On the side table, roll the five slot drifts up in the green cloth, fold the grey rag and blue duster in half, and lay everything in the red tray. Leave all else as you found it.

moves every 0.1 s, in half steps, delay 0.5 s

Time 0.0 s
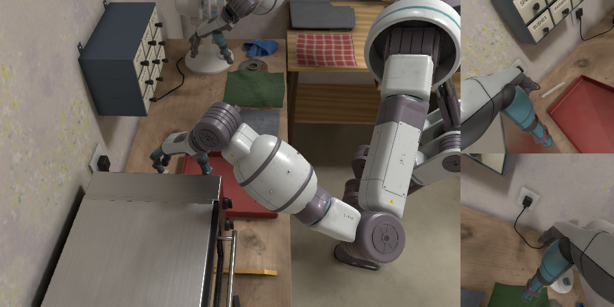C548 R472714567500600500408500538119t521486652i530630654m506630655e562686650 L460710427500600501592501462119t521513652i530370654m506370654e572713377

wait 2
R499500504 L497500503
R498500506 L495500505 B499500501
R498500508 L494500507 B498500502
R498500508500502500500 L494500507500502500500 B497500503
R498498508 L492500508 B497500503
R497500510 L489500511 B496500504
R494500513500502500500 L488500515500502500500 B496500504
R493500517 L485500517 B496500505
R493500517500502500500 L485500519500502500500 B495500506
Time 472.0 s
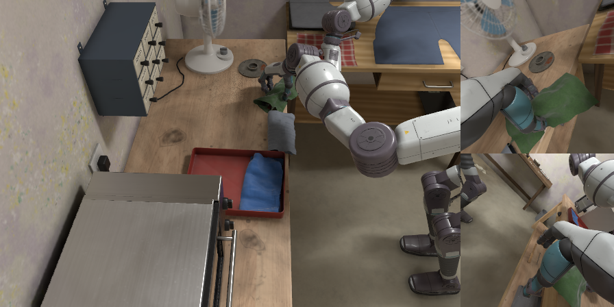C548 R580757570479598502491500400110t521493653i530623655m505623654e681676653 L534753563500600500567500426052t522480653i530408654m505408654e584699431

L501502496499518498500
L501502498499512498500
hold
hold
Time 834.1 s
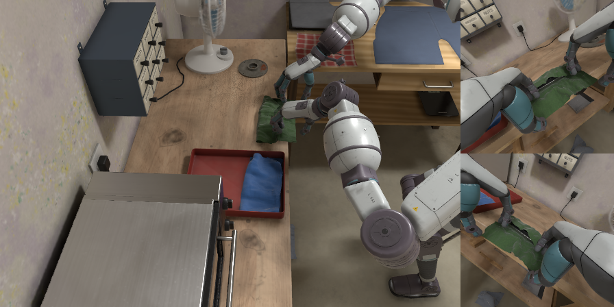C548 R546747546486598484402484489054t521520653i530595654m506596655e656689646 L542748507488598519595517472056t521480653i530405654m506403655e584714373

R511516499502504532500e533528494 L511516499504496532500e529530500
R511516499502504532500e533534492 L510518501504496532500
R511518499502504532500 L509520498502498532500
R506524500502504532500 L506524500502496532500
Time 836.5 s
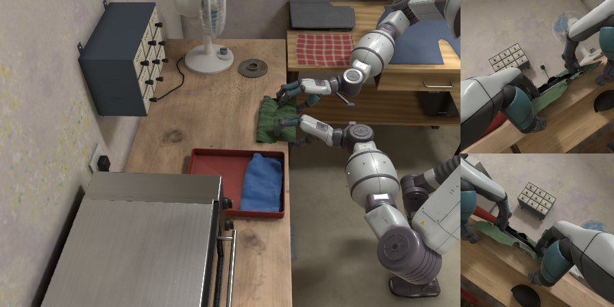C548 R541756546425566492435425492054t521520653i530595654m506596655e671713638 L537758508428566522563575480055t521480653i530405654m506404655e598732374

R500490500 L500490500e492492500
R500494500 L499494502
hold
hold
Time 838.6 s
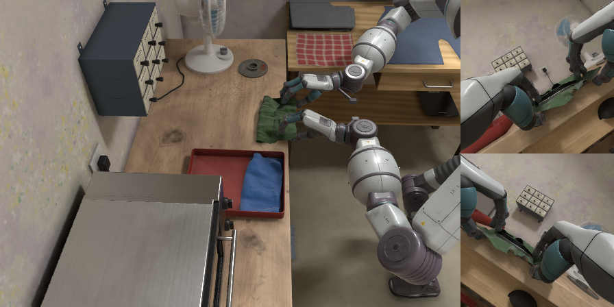C548 R542752546425565491435424492026t522532653i530580654m506578655e673710640 L539752508428565522562576481028t522469653i530421655m506422655e598731373

R506506502t499505500i500495500m500494500 L504506499t500496500i500505500m500505500
R506506502t499505500i500495500m500494500 L504504499t500496500i500505500m500506500
R504504501t500505500i500495500m500494500 L504504499t500496500i500506500m500506500
R502504501t500505500i500495500m500494500 L502504499t500495501i500506500m500506500
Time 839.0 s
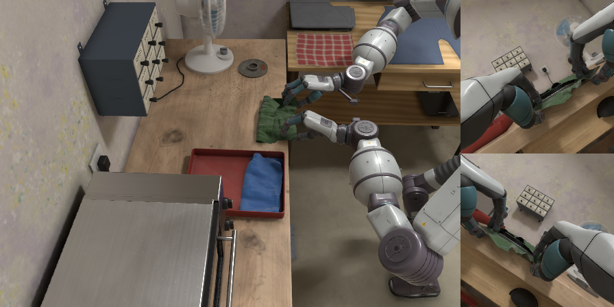C548 R543753546425565490435424492015t522537653i530574655m506572655e673711640 L540753507428565522563576481017t521464653i530428655m506428655e599731373

Rt500505500i500494500 Lt500495500i500506499m500505499
Rt500505500i500494499 L500502500t500494500
R500502500t500505500i500495499 Lt500494499m500503499
Rt500507500 Lt500493499m500502499
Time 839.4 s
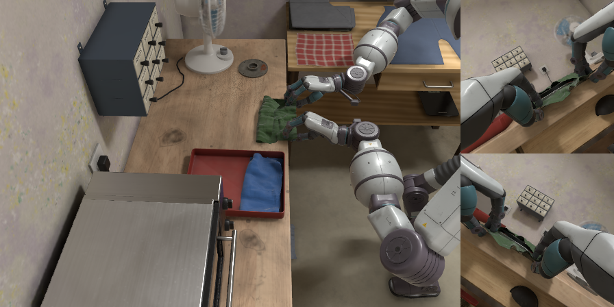C548 R544754546425565491435424492002t521544653i530568655m506565655e674711640 L541754507428565522563576481005t522459653i530434655m506435655e599732372

Rt501506498i500495498m501496498 Lt500493499
Rt502516495i499487496m501493497 Lt501490497i500507497m501504498
Rt503524491i499482493m501490495 L500502500t502482494i499514495m501508497
Rt504527490i499480492m501490495 Lt502475490i499519492m501510495
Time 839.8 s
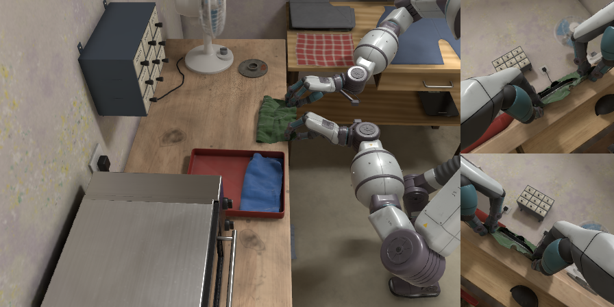C548 R545754546425565491435424492000t521547654i530565655m505563656e674711640 L541754507427565522562576481000t522455654i530437655m506437655e600732372

hold
Lm501509495
Rt504524490i492487494 Li493513494
Ri492488495 Li492511495
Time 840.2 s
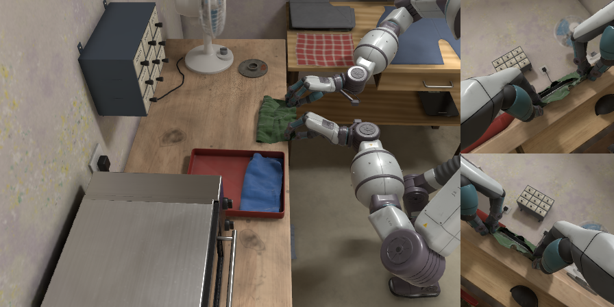C548 R545754546425565491436424492000t520549654i530564655m506562656e674711640 L541754507427565522562576481000t521452653i530436655m506437655e600732372

R502502501501500498500i494486494 L500502500501500498500
R504500499500500494500i499483493 L500498500499502496500i496515493
R506496502500500492500 L501492498498502493500i499517493e491488495
R502490501 L499488498e488486499
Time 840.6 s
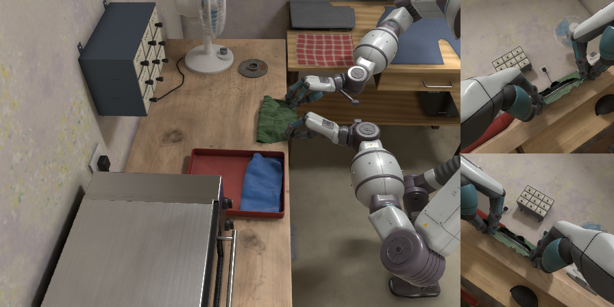C548 R545754546425565491436424492000t519551653i534559654m506562656e674711640 L541754507427565522562576481000t520449652i535442654m506438655e600732372

R498484501501500496500 L496482499499500496500
R495482503501500496500 L494480500499500496500
R493480504500500492500 L492476500500500492500
R488478505498498485500 L488476499500502485500
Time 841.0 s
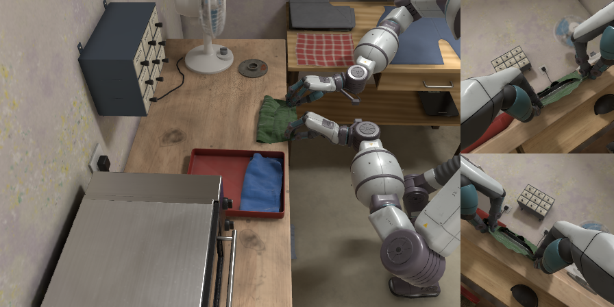C548 R545754546427567491433426492000t517551653i527562654m506563656e674709641 L542754507429567522564574480000t515451652i525437655m506437656e599731372

R484476504498496479500e472456517 L482474497499504479500
R480476505497496472500 L480472499497506472500e467456491
R478474506498496470500 L475472499496504470500e462450494
R476476506498496468500 L473474499496504468500e464450496
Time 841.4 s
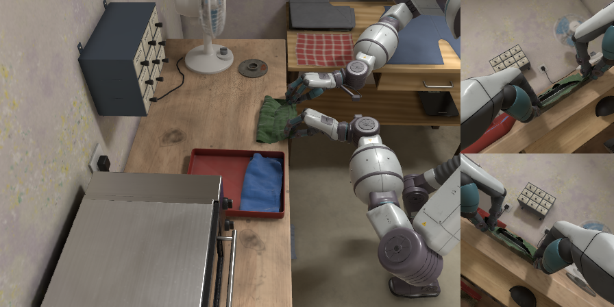C548 R545751547429570491430429492000t517551653i527562654m506563656e673706642 L541750507432570522567571479000t515451652i526438654m506437656e597729372

R476478506499496466500 L473478499497504466500e466454497
R474480505497496466500t507524491 L471478498497504466500e465454499
R471482507497496466500 L469480498499502466500e466454501
R469484508496498468500 L467482499498502468500e468454504
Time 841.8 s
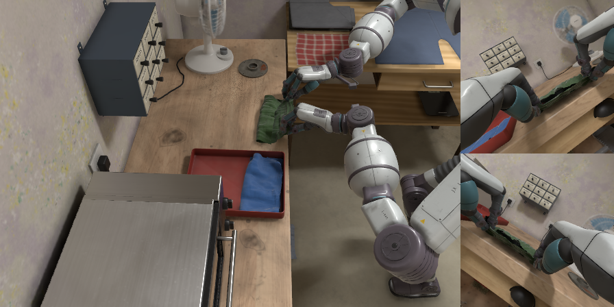C548 R541746547443581487419442491000t517551653i527562654m506563656e666697645 L537745507446581523578558476000t515451652i526438654m506437656e591721370

R469488506498498468500 L465484499498502468500
R467490508499498466500 L463488500499502466500
R467494506497498466500 L463492498499502466500
R467494506496500468500 L465494499498500468500
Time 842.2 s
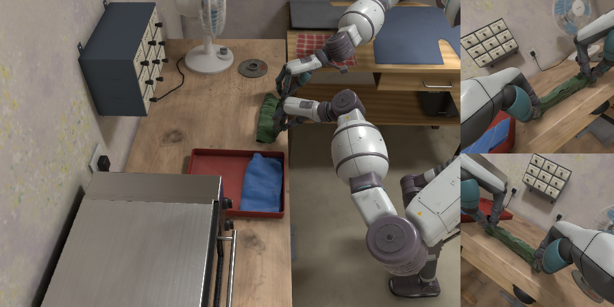C548 R537743548464592484408462489000t517551653i527562655m506564656e657690646 L532741507468592522588538473000t515451652i526438654m506437656e583712371

R471498507498500470500 L467496499497500472500
R476500506499500475500 L473498499497500474500e477474517
R481500503501500480500 L478498498498500479500e482478514
R486500505502500484500 L484500498498500485500e487486511
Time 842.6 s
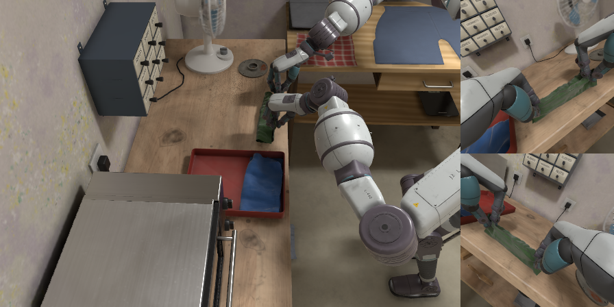C548 R532741548487597481402484488000t517551653i527562655m506564657e647687644 L526739508490597521594516471000t515451652i526438654m506437656e578704373

R491500504503500490500 L488500497498500491500
R497502503
hold
hold
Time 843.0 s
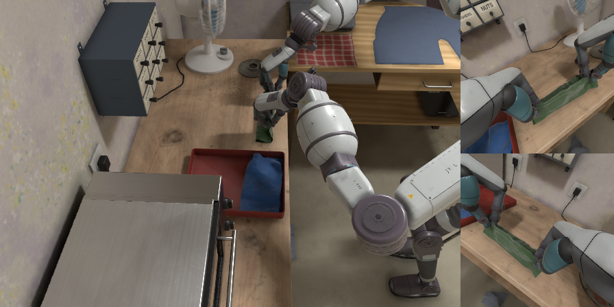C548 R528741548505598479401502488000t517551653i527562655m506564657e637687641 L522738508508598519595498470000t515451652i526438654m506437656e573699377

L499502498
hold
R496502505501500498500 L495502496499498498500
R492502506502502492500 L489500495496498493500
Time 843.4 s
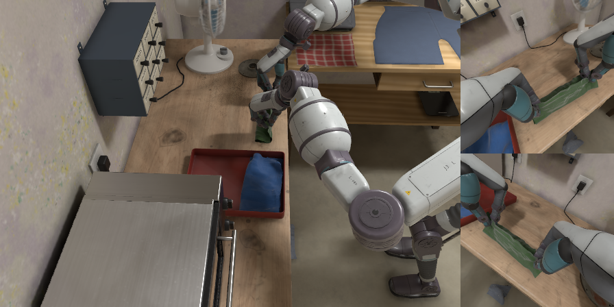C548 R527740548509597480401507488000t517551653i527563655m506564657e635687640 L521738508512597519595494470000t515451652i526438654m506437656e572699378

R486502506504502486500 L485500496493498488500
R482504505505500483500 L478504498494498484500
R480506505505500483500 L475508499494500484500
R481508503504500486500e467496483 L478510498495500486500
R482510504503500488500 L480510497495500488500
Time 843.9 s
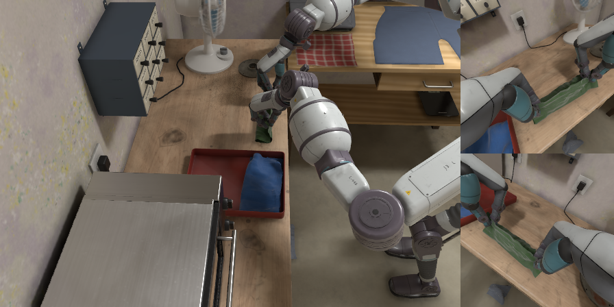C548 R527740549510597480401508488000t517551653i527563655m506564657e634687640 L520738508513597518595492471000t515451652i526438654m506437656e571698379

R484510504503500488500 L482510499497500489500
R486512505503500488500 L484512500497500489500
R488512505501502488500 L482514497495500488500
R488514505503502488500 L484516498494500490500
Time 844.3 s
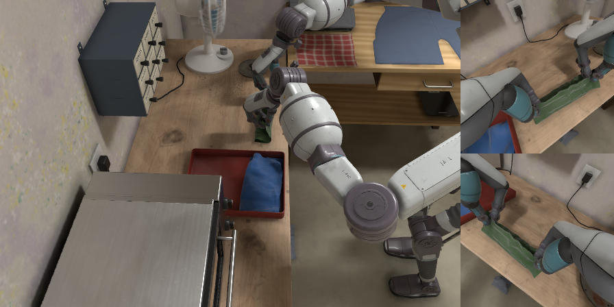C548 R524741549520596481402518488000t517551653i527563655m506564657e628687637 L517739509523596515594482471000t515451652i526438654m506437656e569697383

R490514506503500488500 L486516498494500490500
R491512502503500488500 L489516495496498491500
R493510504503500490500 L491512495496498491500
R495510503502500492500 L493512496498500493500
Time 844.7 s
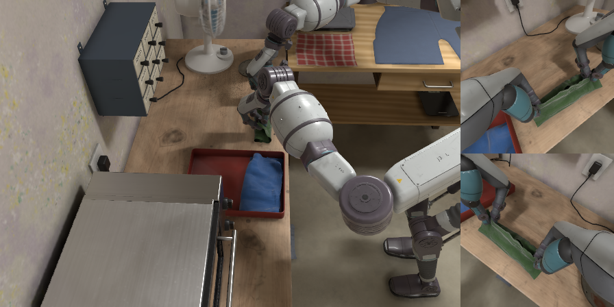C548 R521743549529594482404527489000t517551653i527563655m506564657e621688633 L514741509532594512592472472000t515451652i526438654m506437656e567696388

R496508505502500494500 L495510496497500495500
R499506504
R499504504502500499500 L497504497
R501504504
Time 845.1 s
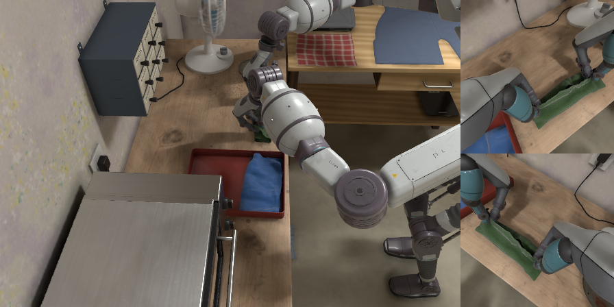C548 R519745549537591483407535489000t517551653i527563655m506564657e617688630 L512744509539592510590465473000t515451652i526438654m506437656e565696392

hold
hold
R497500503501500502500 L497502495499500502500
R493498504501500504500 L495500495501500504500
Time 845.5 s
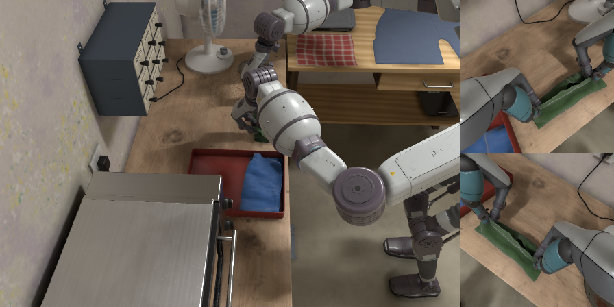C548 R519746549540590483408538489000t517551653i527563655m506564657e616689629 L512745509542590509588462473000t515451652i526438654m506437656e565696393

R490500506 L493500494
R488504505 L493504494
R488508505 L493508496
R490510506 L493510496
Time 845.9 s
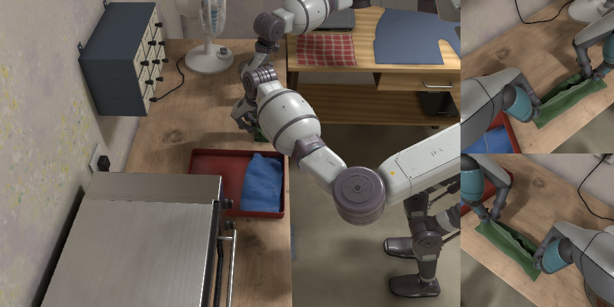C548 R519746549539591484408538489000t517551653i527563655m506564657e616689629 L511745509542591509589462473000t515451652i526438654m506437656e565696393

R495508505
hold
hold
hold
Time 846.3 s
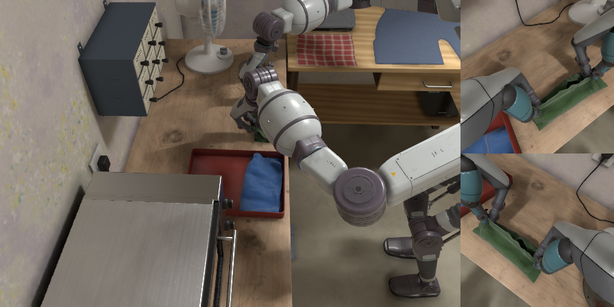C548 R517746549538591484408537489000t517551653i527563655m506564657e615689628 L510745509540591509589464473000t515451652i526438654m506437656e565696393

R496504505501500504500t507522492i502484494m500490494 L496504491501500504500t508479493i503515494m500509495
R496504507499500510500t506509496i502495498m500499496 L495504488502500509500t507491497i503504498m500500497
R496504507501500513500t504493499i501510500m500510497 L495504488503500513500t506505500i502488501m500489498e509498475
R496502505500500515500t503487500i499517501m501512498 L496502493504500516500t504511501i500482502m500484500
R496502505498500514500t504486501i500519500m500515501 L493504494504500516500t503513501i500481500m500485501
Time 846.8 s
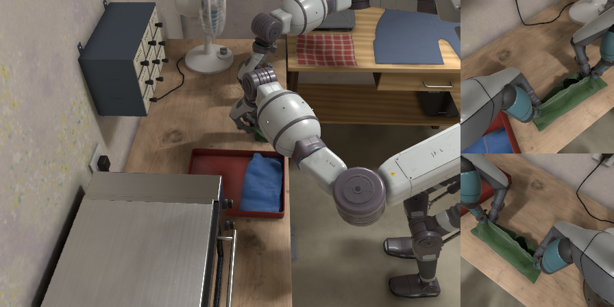C548 R516746549538591484408536489000t517551653i527563655m506564657e614689628 L510746509540591509589464473000t515451652i526438654m506437656e565697393

R496504501498500514500i500512499m500508501 L494504498505500514500t501509501i500489499m500493501
R494506500498500516500t500497500i500503499 L492504500504500516500t500503500i500497499m500498500
R491506502497500518500 L492504498504500518500
R491504504497500520500 L491506495505500518500
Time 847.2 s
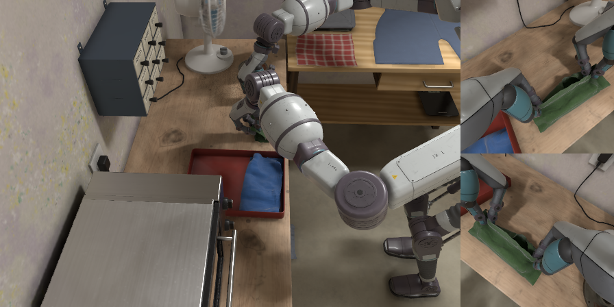C548 R515747550532593484405530489000t520548652i530566655m506569654e617690629 L509746508534593511591470472000t520453652i529434655m506431653e567697389

R489506501497498520500i500499500 L489506495505500518500
R489510503497500518500e518502511 L487508494506500516500
R489510503498500514500 L487510494505500514500
R491512504499500512500 L489514495503500511500
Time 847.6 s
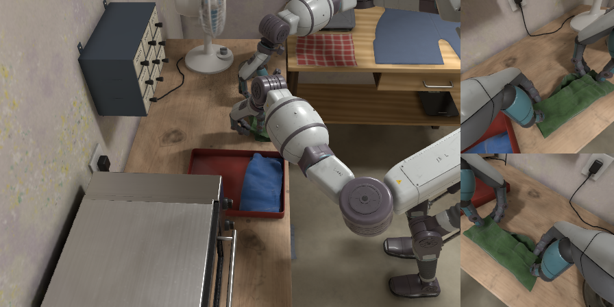C548 R513748550521596482403519489023t522536653i530580654m506579654e622691632 L507747508523596514594482471023t521464653i529420655m506421655e569699385

R491510504499500510500 L490512497504500509500
R493508502498500506500 L492510498502500507500
R494504500 L494508500
Rt501505499i500497499m500498499
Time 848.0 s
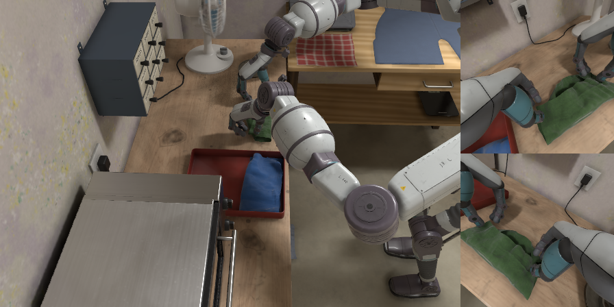C548 R510749551508598481401506488022t521536653i530579654m506579654e625692634 L504748507511598518595494471023t521464653i530421654m506421655e572702382

Rt501509498i500495499m500497499
Rt501510498i500494499m500496499
Ri500496499
Rt500502500
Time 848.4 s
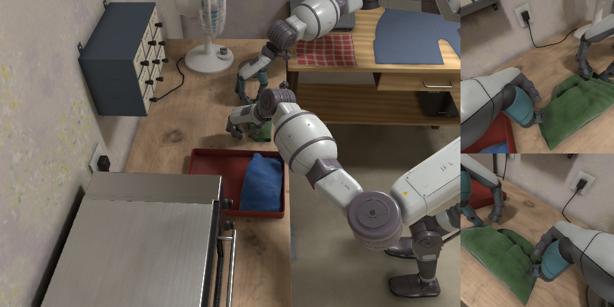C548 R508751552503598480401500488022t521536653i530579654m506579654e627693634 L502750506506598520596501470023t521464653i530421654m506421655e573703381

Rt500498500i500501500
Rt499497501
Rt499496501i500502501m500500501
Ri500502501
